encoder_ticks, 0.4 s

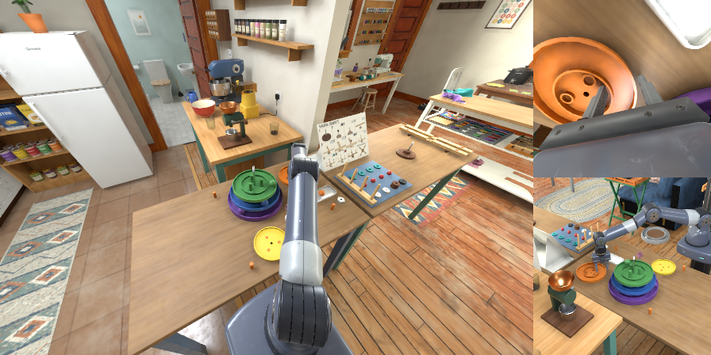R joints 37 80 26 0 75 -90, 594 -402 25, 0 1 -100, -80 60 1, 57. Torso joints 516. Base. Head -30 42. Camera 14 111 749, 64 -37 -67, -49 -87 0
2471,2953,2342,2053,2901,1022,57,516,0,0,2048,1711,2527

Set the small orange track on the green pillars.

2471,2954,2340,2053,2903,1022,35,516,0,0,2048,1712,2527
